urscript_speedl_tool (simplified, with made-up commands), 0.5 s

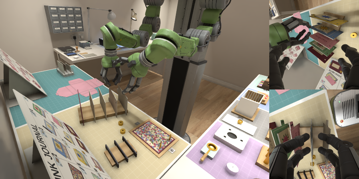R -107 365 718, 0 100 0, 92 0 40, 18, tips 18 -17 147, 18 17 147, -18 17 147, -18 -17 147. L -36 274 592, -55 69 47, 33 69 -64, 121, tips 18 69 146, 18 -68 147, -18 -68 147, -18 68 147. Base. Camera 518, 2 49 87, 100 -5 0

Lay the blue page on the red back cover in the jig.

right: speedl(in_tool([-0.003, -0.015, 0.013, 0.00, 0.00, 0.03]), a=5)
right: rq_move(219)
right: set_thumb([0.000, 0.000, 0.000])
right: set_index([0.000, 0.000, 0.000])
right: set_middle([0.000, 0.000, 0.000])
right: set_ring([0.000, 0.000, 0.000])
left: speedl(in_tool([-0.001, 0.000, 0.001, 0.00, 0.00, 0.00]), a=5)
left: rq_move(11)
left: set_thumb([0.000, 0.000, 0.000])
left: set_index([0.000, 0.000, 0.000])
left: set_middle([0.000, 0.000, 0.000])
left: set_ring([0.000, 0.000, 0.000])
set_base([0.000, 0.000, 0.000])
